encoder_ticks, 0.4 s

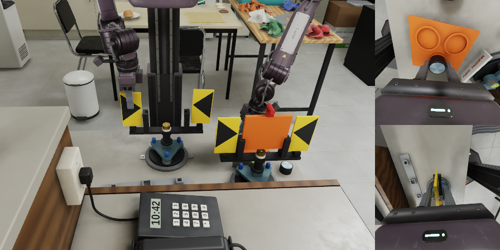R joints -18 -4 -12 121 -26 -106 -54, 334 -114 244, 0 0 -100, -100 0 0, 28. L joints 54 63 -123 92 -16 -5 34, 284 305 49, 5 -25 -97, 98 21 0, 42. Torso joints 932. Base. Camera 1193 -2 764, -81 7 -58, 7 100 3
1846,2005,1912,3426,1748,840,1431,28,2663,2763,650,3100,1866,1987,2432,42,932,0,0,2048

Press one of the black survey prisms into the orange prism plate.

1853,2003,1911,3421,1749,836,1431,28,2642,2735,652,3060,1881,1998,2436,33,930,0,0,2048
